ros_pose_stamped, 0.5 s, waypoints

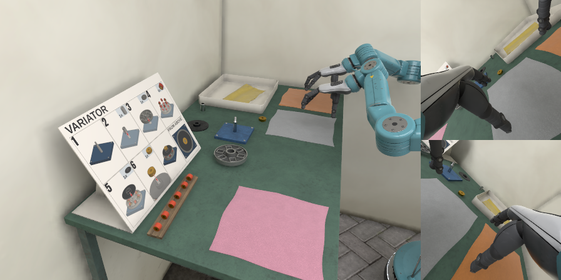R 685 -161 95, 23 5 -97, 96 18 23, 96, tips 15 -10 124, 21 102 125, 4 104 125. L 646 35 96, 23 5 -97, -95 -18 -24, 96, tips 15 10 124, 21 -105 125, 4 -104 126. Base. Camera 489 1132 565, 43 -75 -50, -87 -50 0
right_pose: {position: {x: 0.6848, y: -0.1615, z: 0.0947}, orientation: {x: 0.633, y: 0.766, z: 0.091, w: 0.072}}
right_gripper: {position: 0.0960}
right_thumb: {thumb_x: 0.0151, thumb_y: -0.0103, thumb_z: 0.1236}
right_index: {index_x: 0.0212, index_y: 0.1023, index_z: 0.1254}
right_middle: {middle_x: 0.0039, middle_y: 0.1044, middle_z: 0.1255}
left_pose: {position: {x: 0.6456, y: 0.0351, z: 0.0957}, orientation: {x: -0.765, y: 0.632, z: -0.076, w: 0.093}}
left_gripper: {position: 0.0960}
left_thumb: {thumb_x: 0.0150, thumb_y: 0.0103, thumb_z: 0.1236}
left_index: {index_x: 0.0214, index_y: -0.1047, index_z: 0.1246}
left_middle: {middle_x: 0.0039, middle_y: -0.1040, middle_z: 0.1256}
base: {forward: 0.0000, left: 0.0000, turn_left: 0.000}

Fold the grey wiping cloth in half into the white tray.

right_pose: {position: {x: 0.6530, y: -0.1430, z: 0.0738}, orientation: {x: 0.640, y: 0.764, z: 0.067, w: 0.054}}
right_thumb: {thumb_x: 0.0152, thumb_y: -0.0120, thumb_z: 0.1235}
right_index: {index_x: 0.0211, index_y: 0.1059, index_z: 0.1247}
right_middle: {middle_x: 0.0039, middle_y: 0.1063, middle_z: 0.1254}
left_pose: {position: {x: 0.6181, y: 0.0544, z: 0.0746}, orientation: {x: -0.763, y: 0.640, z: -0.057, w: 0.067}}
left_thumb: {thumb_x: 0.0150, thumb_y: 0.0127, thumb_z: 0.1231}
left_index: {index_x: 0.0214, index_y: -0.1058, index_z: 0.1239}
left_middle: {middle_x: 0.0040, middle_y: -0.1060, middle_z: 0.1255}
